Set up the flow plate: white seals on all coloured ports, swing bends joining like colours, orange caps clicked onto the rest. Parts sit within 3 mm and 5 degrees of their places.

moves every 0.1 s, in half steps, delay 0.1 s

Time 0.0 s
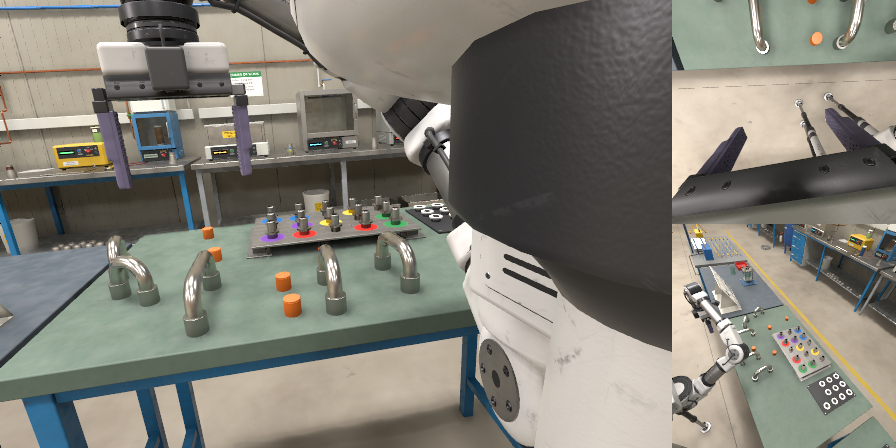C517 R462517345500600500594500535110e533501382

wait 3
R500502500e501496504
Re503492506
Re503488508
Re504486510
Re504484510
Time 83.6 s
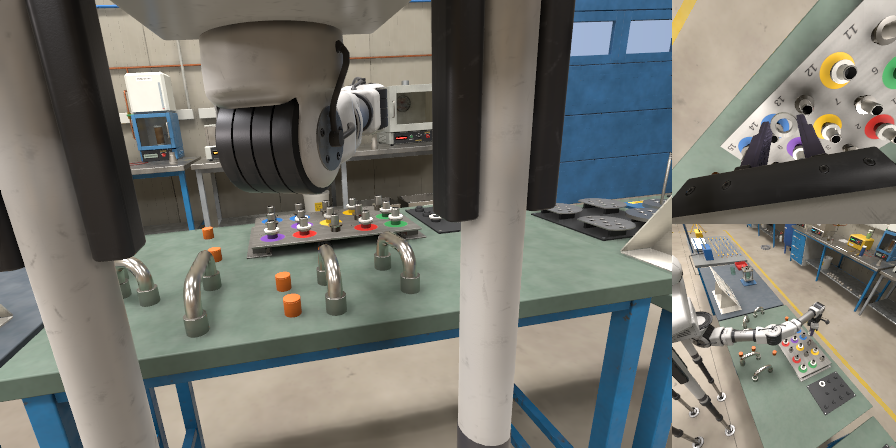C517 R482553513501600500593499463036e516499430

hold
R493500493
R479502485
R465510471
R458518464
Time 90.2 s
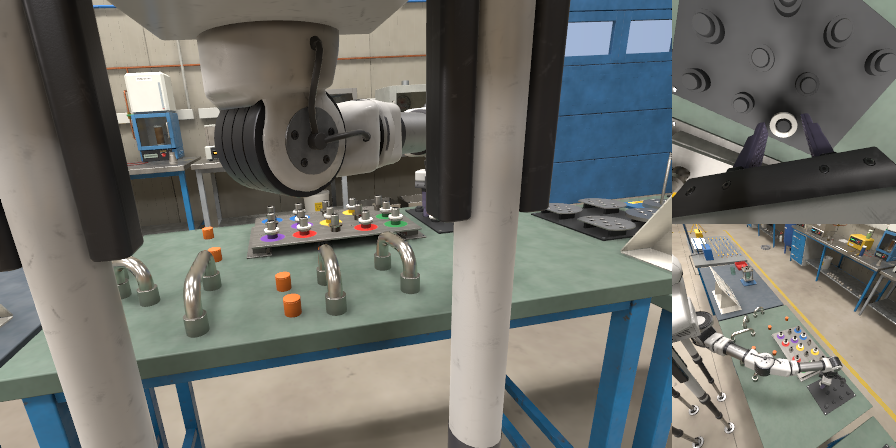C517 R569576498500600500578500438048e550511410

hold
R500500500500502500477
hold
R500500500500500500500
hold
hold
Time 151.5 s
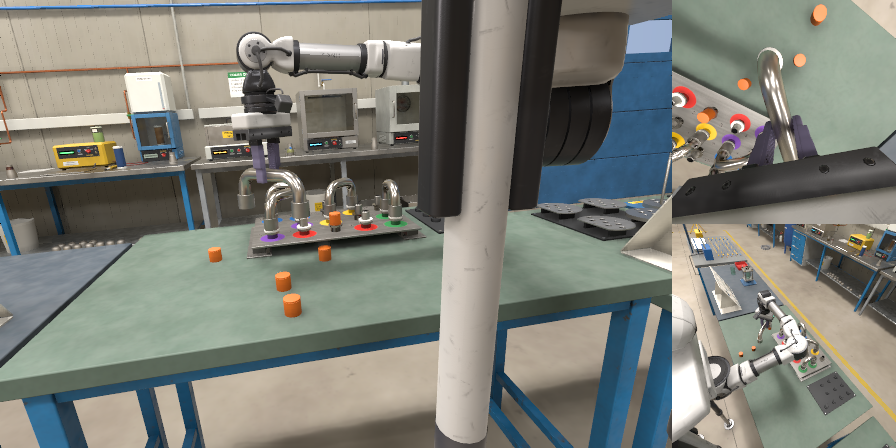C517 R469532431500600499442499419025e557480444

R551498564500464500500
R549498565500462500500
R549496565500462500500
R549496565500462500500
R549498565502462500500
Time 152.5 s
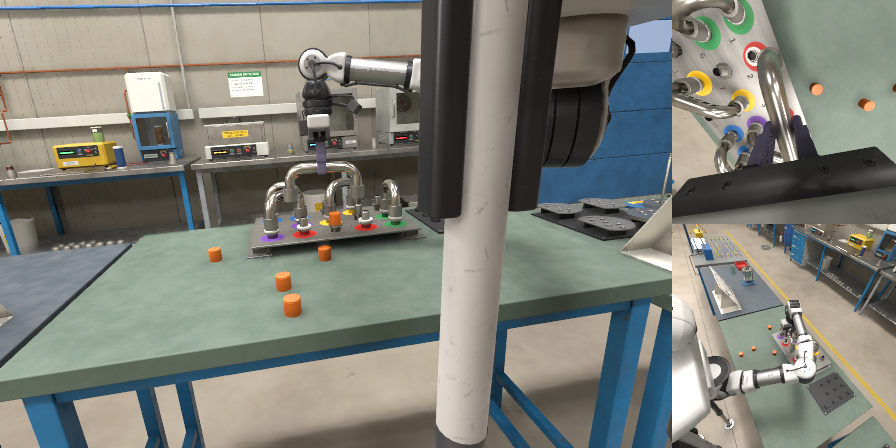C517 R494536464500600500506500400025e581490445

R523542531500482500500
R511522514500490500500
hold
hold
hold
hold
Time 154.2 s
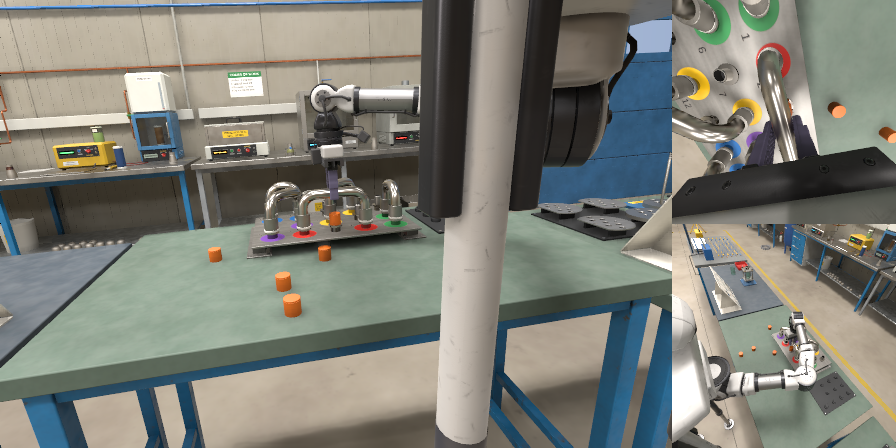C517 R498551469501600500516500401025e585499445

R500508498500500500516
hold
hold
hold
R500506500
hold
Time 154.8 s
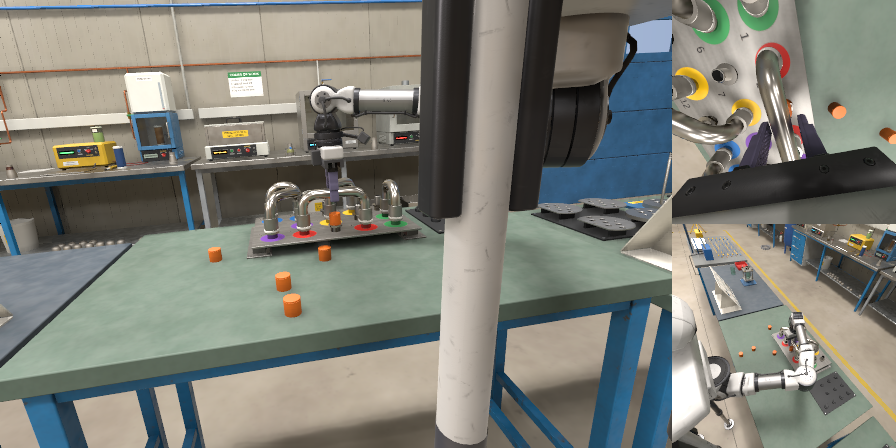C517 R498552469501600500516500401041e585500445

R500490500
R500472500
R500456500
R500448498
R497458482
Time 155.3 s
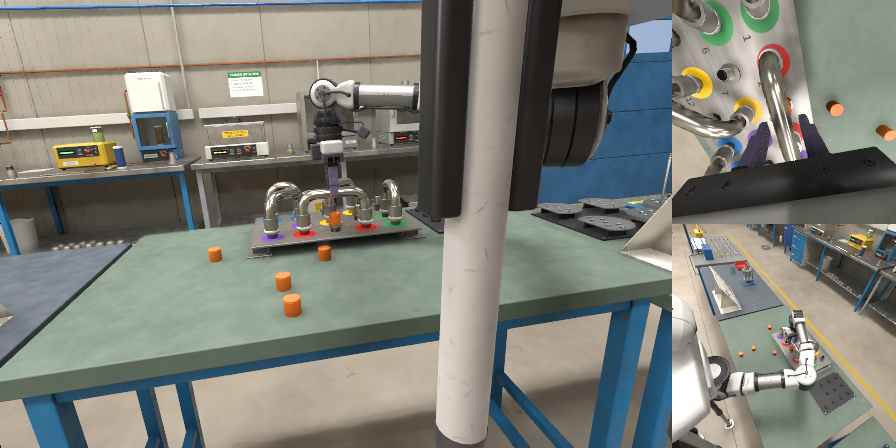C517 R498548469501600500516500401041e585497445

R491480459
R484494430
R478500406
R476500392
R475500387e483502505
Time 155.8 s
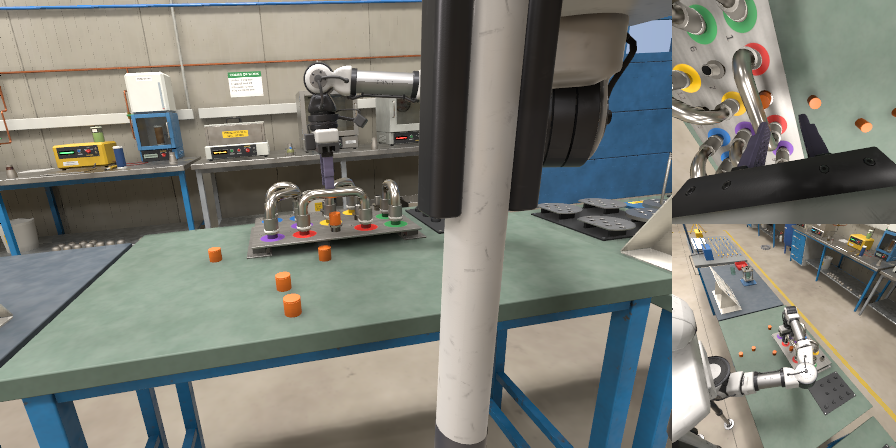C517 R495542456501600501516501401041e584494444

R475500387
R475502387
R475502387
R475500387
R476512390
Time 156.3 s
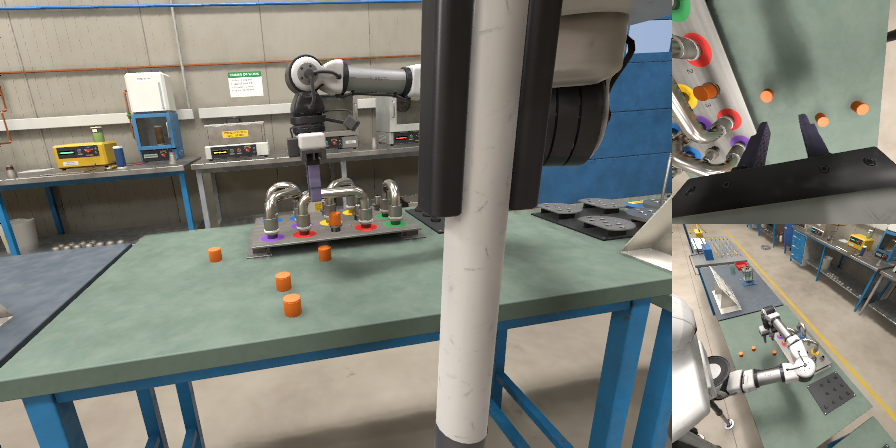C517 R489542427501600501516501401041e577492446

R476532394
R478552402
R481564408
R481570412e432530503
R481572412500500502500e423538499
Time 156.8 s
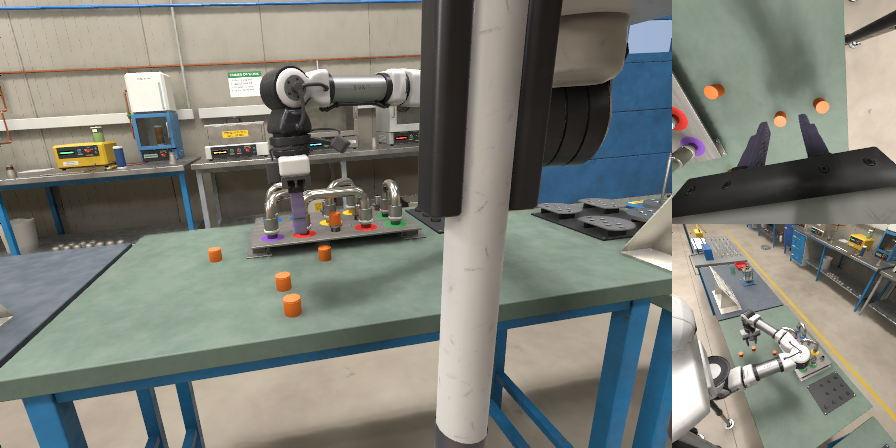C517 R484551401501600501516500401041e561492447

R481568422e426536496
R486558439e440528494
R491538461e463514494
R497516482e486508498
R499502496e498504500
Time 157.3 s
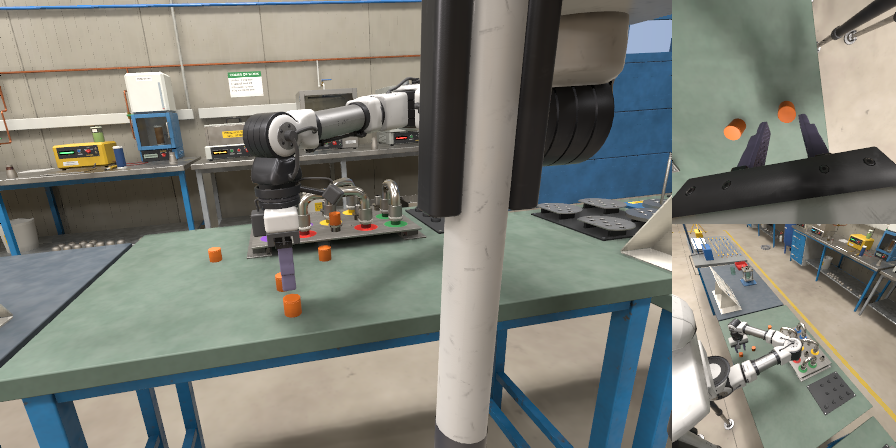C517 R480567383501600501516501401041e544500446

Re502502502
hold
hold
R502520500498500500500
R504536499
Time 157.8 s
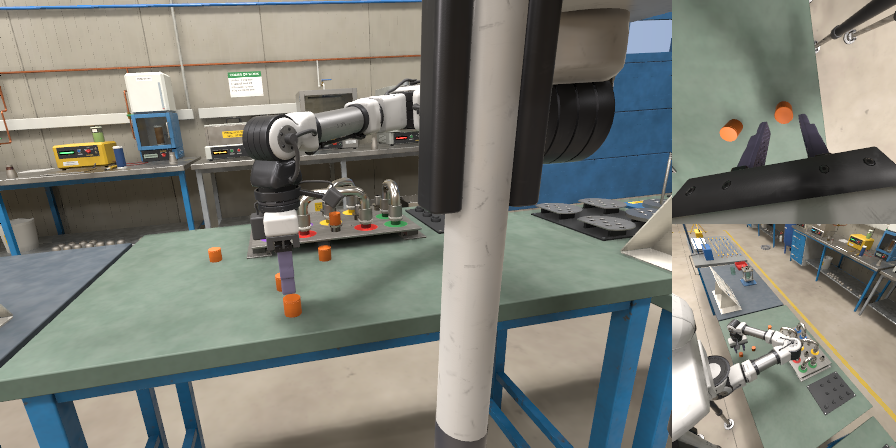C517 R480567383501600501516501401041e544500446

R504540499
R502532502
R500522500
R500514500
hold
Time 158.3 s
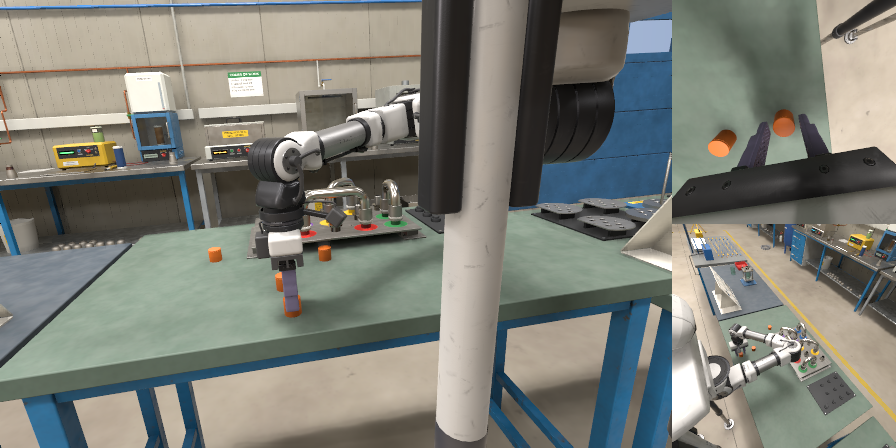C517 R481575383501600500516500401041e544504446

hold
R500500500500500500476
hold
hold
hold
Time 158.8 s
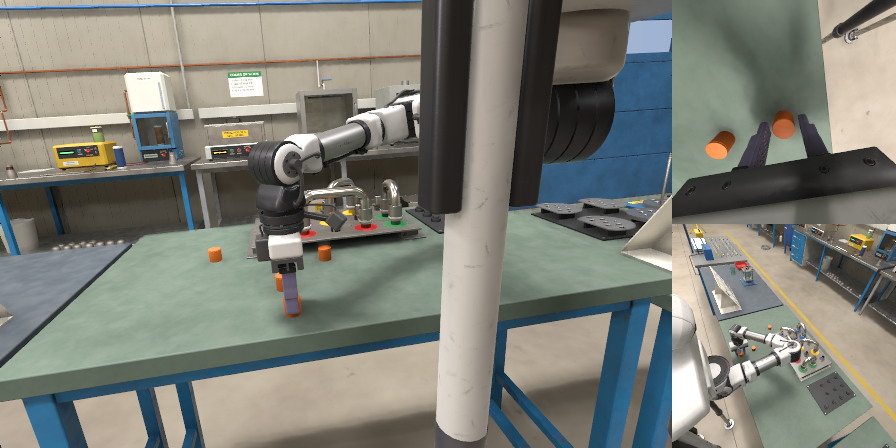C517 R481576383500600500516500401033e544505446

hold
hold
R501496504
R501480518
R504462538
R506442562
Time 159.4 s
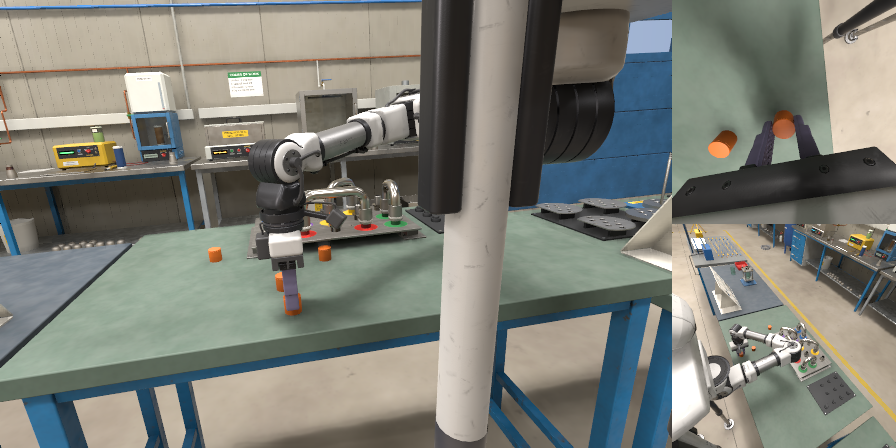C517 R481575384500600500516500401028e546504446

R507430580500502500500
R509426590
R509426592500502500500
R509426592500502500500
R509426590
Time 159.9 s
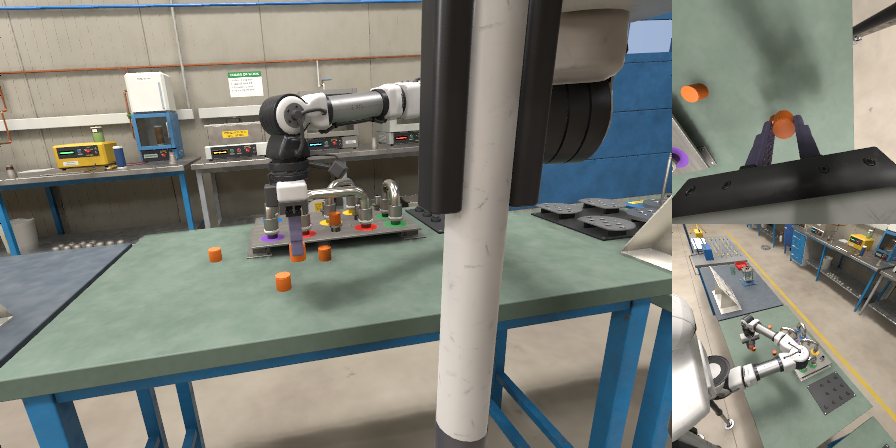C517 R483558404500600500515500401028e562495447

R509428590500502500500e543478493
R507432592500504500500e533482492
R508448600e532492495
R510466608502502498500
R511486614502502500500
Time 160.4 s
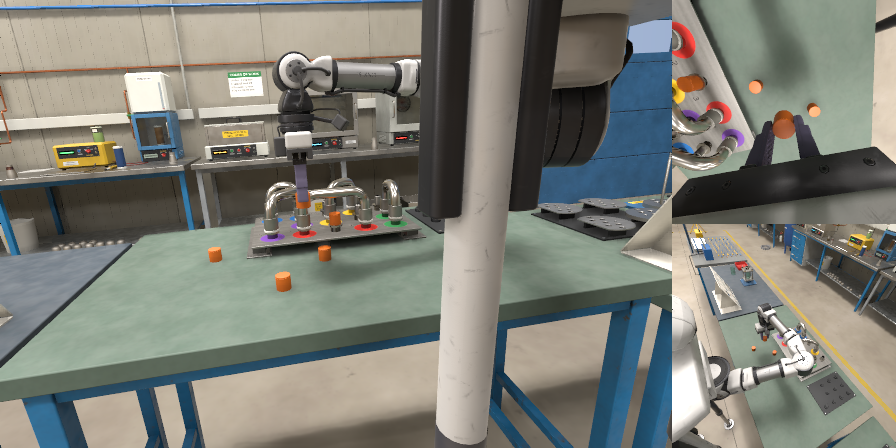C517 R484540428500600499513499401028e573489446

R511496618502504500500
R511502618
R511500616
R509502616502504500500
R509502616
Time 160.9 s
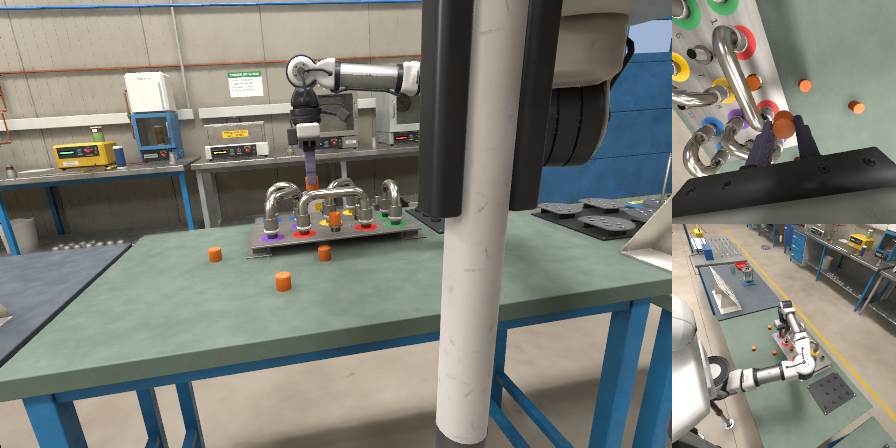C517 R487538457500600499511499401028e576490446

R509502616
R509500616500502500500
R509502616500504500500
R509504614
R508510610502502502500
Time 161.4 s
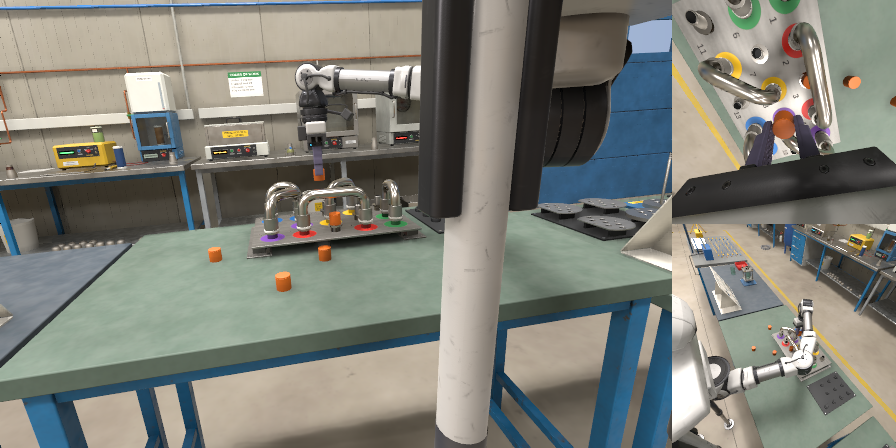C517 R490538487501600498508498400028e569491446

R506522600502502502500
R504550570
R501574540504502499500
R499574516
R499556504
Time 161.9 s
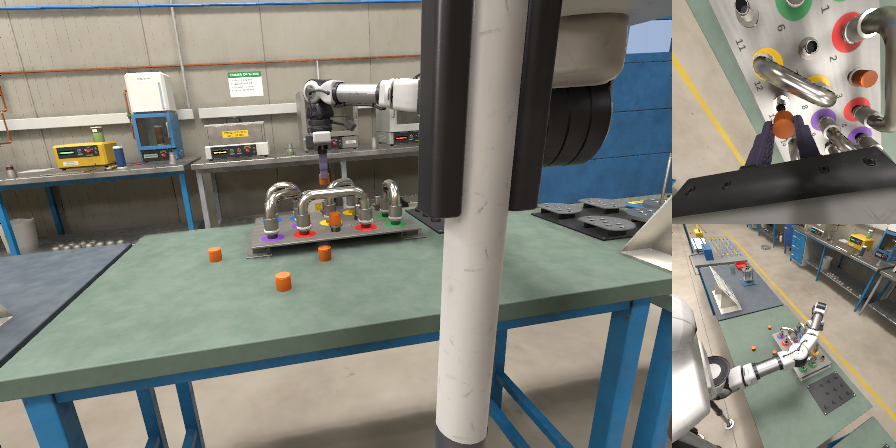C517 R491547508500600499506499400028e558496447

R500530500500500500500
R500510498
hold
hold
R498510500
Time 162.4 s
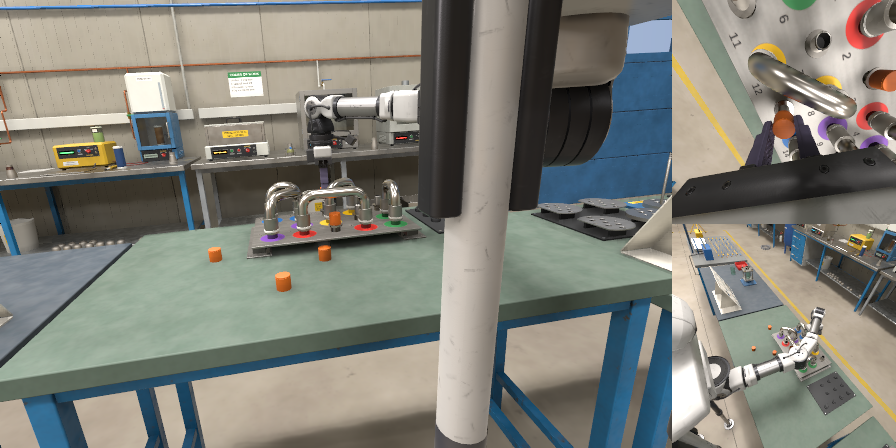C517 R491555509500600500506500400028e558500448

R496518501
R496524501500500498500
R498524500
R500528500
R500536500
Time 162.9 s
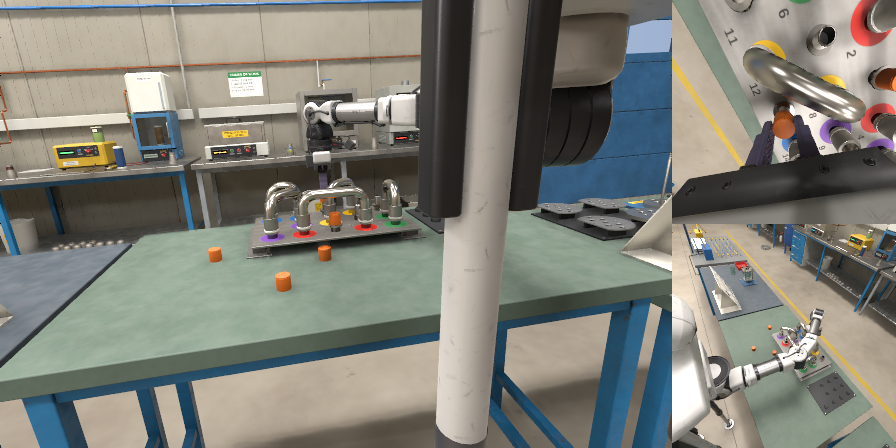C517 R491559509501600500506499400028e557502448

R500534502
R500526500
R498516500
R498518502
hold
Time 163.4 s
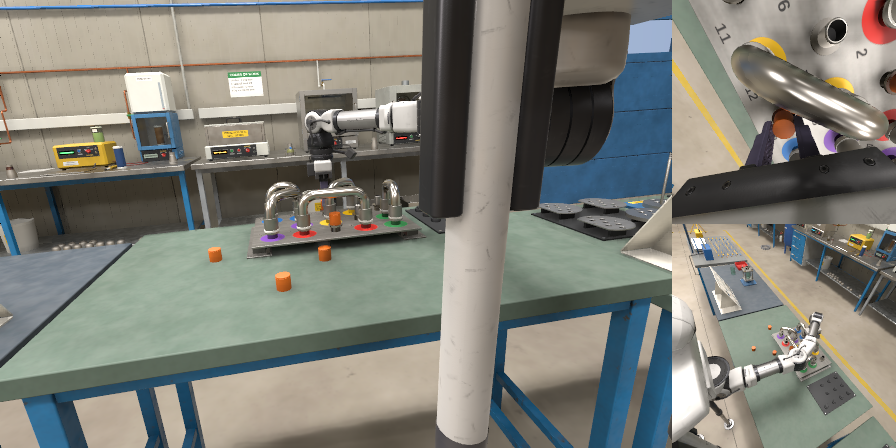C517 R491565509501600500506500400028e557505448

hold
R498508500
R498498500
R498496500
hold
hold
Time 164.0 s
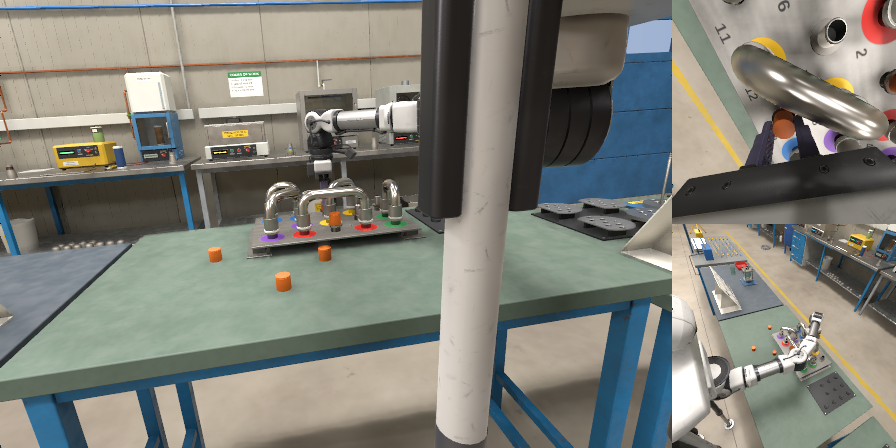C517 R491565509501600500506500400028e558505448

R498496500500500500514
hold
hold
hold
hold
hold
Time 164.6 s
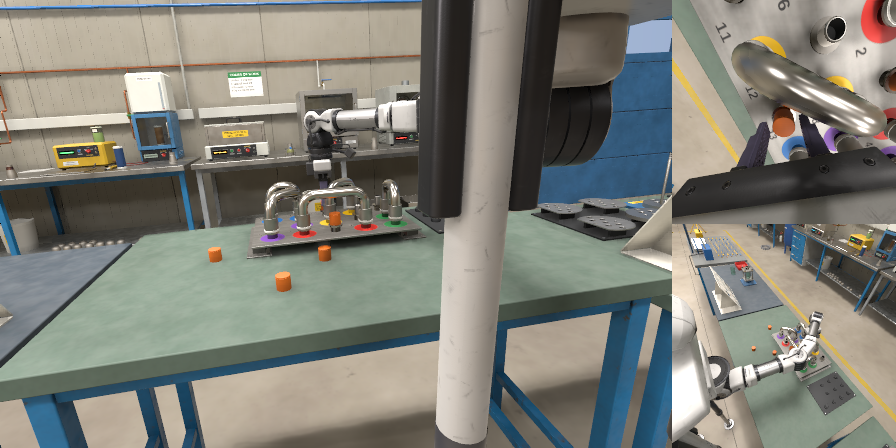C517 R491564509501600500506500400042e557504448

R500490500
R500474500
R495452495
R484430487
R467418471
R450424454
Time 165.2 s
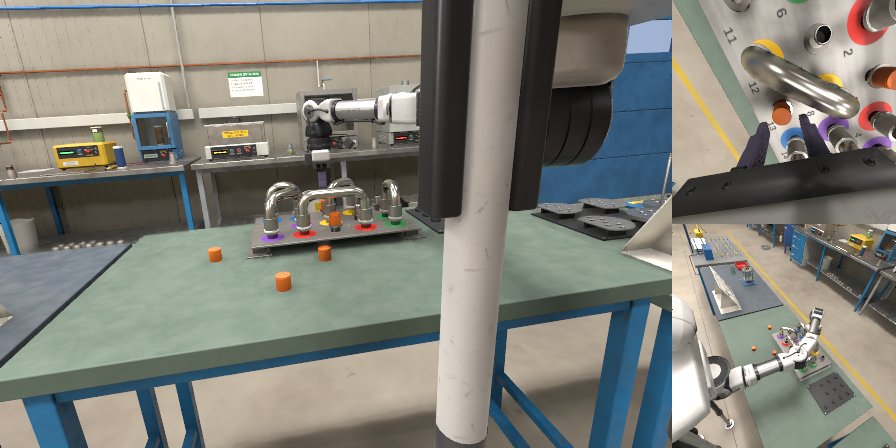C517 R490555508501600500506500400042e557500448

R435444438
R426468431
R421486426
R419496424
R419498424
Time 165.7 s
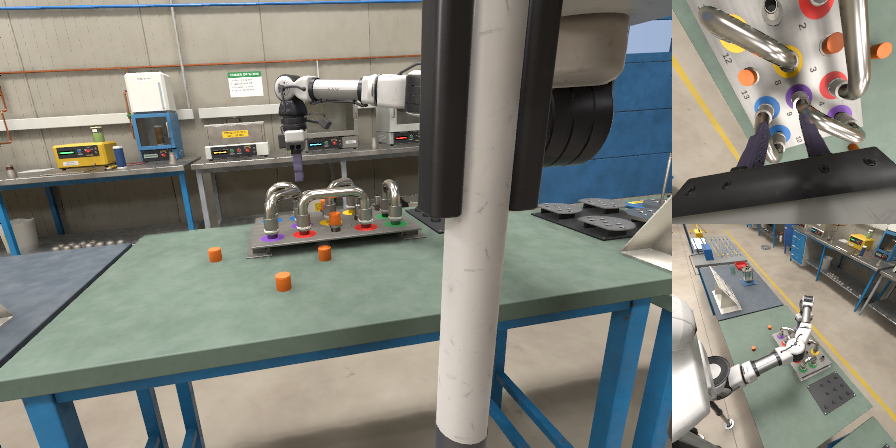C517 R473543493501600500506500400042e550493446

R419500426e452506490
R419502424
R419504424
R421514426
R426532431
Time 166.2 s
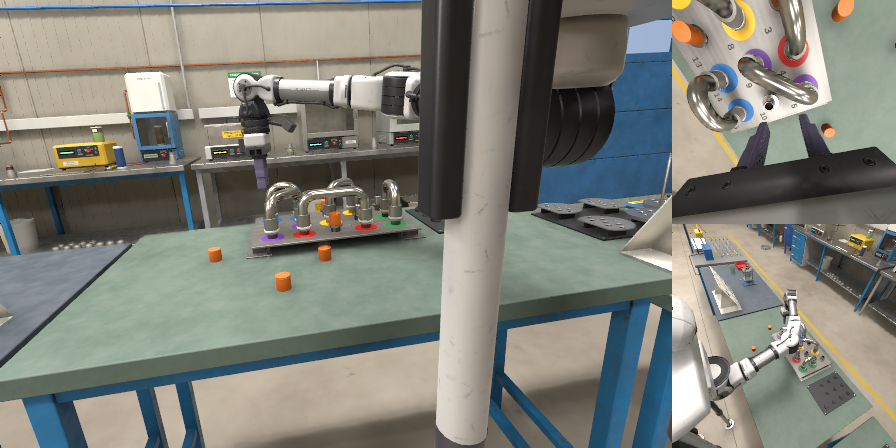C517 R452543473501600500506500400042e537494443

R431554436
R433564440
R436572442
R438572443
R450568454
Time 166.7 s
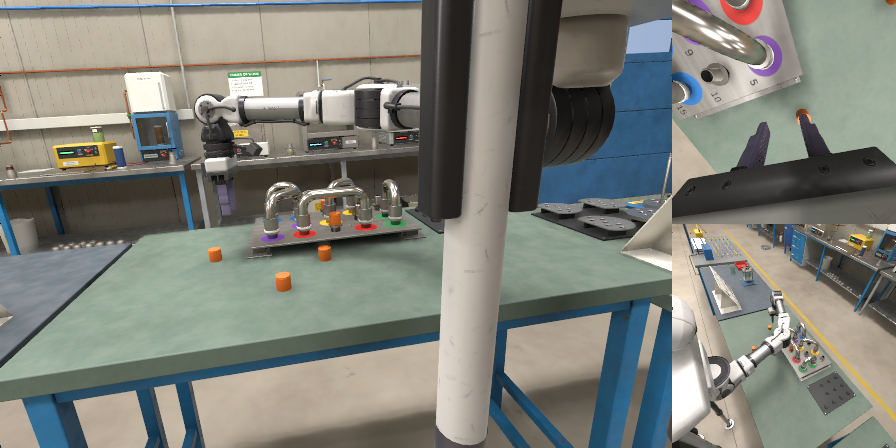C517 R435556456501600500506500400042e523500438

R466556467
R481536483
R493516493
hold
R500500500
